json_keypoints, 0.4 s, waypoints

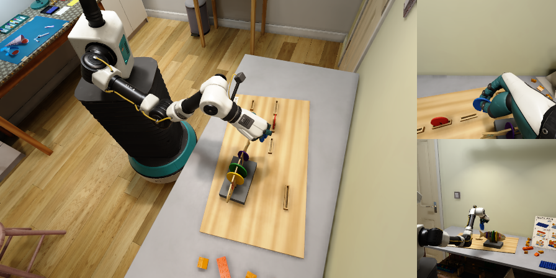R 716 -416 211, 39 34 -86, 73 -68 7, 0, tips 15 37 124, 23 50 125, 8 51 125, -10 43 56, -22 42 51. Base. Camera 641 -863 864, -15 52 -84, 99 7 -14
{"arm": {"points": [668.6, -456.7, 313.7, 708.7, -409.6, 210.4, 723.3, -423.2, 211.8], "thumb": [14.8, 37.0, 123.8], "index": [23.3, 50.2, 125.2], "middle": [7.9, 51.4, 124.6], "ring": [-10.2, 43.0, 55.6], "little": [-21.8, 41.9, 50.9]}, "base": [0.0, 0.0, 0.000]}

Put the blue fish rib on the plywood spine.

{"arm": {"points": [635.1, -462.2, 344.2, 687.8, -428.7, 241.3, 697.6, -446.1, 242.6], "thumb": [17.8, 56.0, 116.8], "index": [21.0, 41.5, 121.4], "middle": [4.9, 41.4, 119.6], "ring": [-10.6, 43.6, 55.3], "little": [-21.4, 41.8, 50.9]}}
